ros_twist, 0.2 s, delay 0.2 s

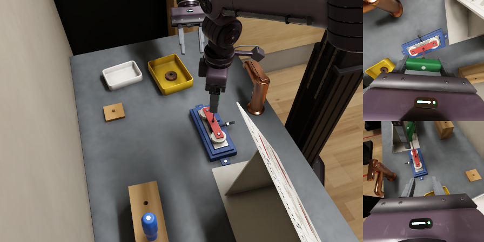R 409 -25 169, 11 75 -66, 99 -14 0, 44. L 398 166 161, 0 0 -100, 39 92 0, 75. Base. Camera 612 704 774, -14 -61 -78, -97 24 -2

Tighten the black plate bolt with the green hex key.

right_twist: {linear: {x: 0.000, y: 0.000, z: 0.000}, angular: {x: 0.00, y: 0.00, z: 0.00}}
right_gripper: {position: 0.044}
left_twist: {linear: {x: -0.003, y: -0.006, z: -0.001}, angular: {x: 0.01, y: 0.01, z: -2.00}}
left_gripper: {position: 0.066}
cmd_vel: {linear: {x: 0.000, y: 0.000}, angular: {z: 0.00}}
